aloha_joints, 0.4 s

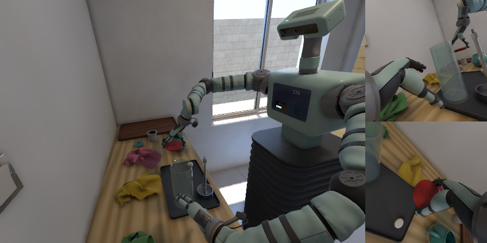R joints 81 44 -75 89 87 -92 102, 564 -123 169, -18 0 -98, 97 -16 -17, 81, tips 13 17 107, 18 113 87, 3 113 90. L joints 60 47 -83 51 -142 -60 -82, 594 171 106, 7 -79 -60, -65 42 -63, 81, tips 13 10 103, 18 -89 104, 3 -90 105. Torso joints 286. Base. Camera 690 562 592, -20 -90 -39, -97 24 -6
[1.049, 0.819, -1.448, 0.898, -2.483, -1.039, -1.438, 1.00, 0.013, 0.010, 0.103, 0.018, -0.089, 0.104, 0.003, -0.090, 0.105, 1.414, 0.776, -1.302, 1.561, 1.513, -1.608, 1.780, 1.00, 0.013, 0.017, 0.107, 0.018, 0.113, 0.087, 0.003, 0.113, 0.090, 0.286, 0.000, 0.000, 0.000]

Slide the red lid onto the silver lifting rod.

[1.049, 0.819, -1.449, 0.898, -2.484, -1.038, -1.438, 1.00, 0.013, 0.010, 0.103, 0.018, -0.089, 0.104, 0.003, -0.089, 0.105, 1.449, 0.799, -1.232, 1.686, 1.589, -1.573, 1.486, 0.86, 0.013, 0.021, 0.107, 0.018, 0.111, 0.089, 0.003, 0.111, 0.091, 0.286, 0.000, 0.000, 0.000]
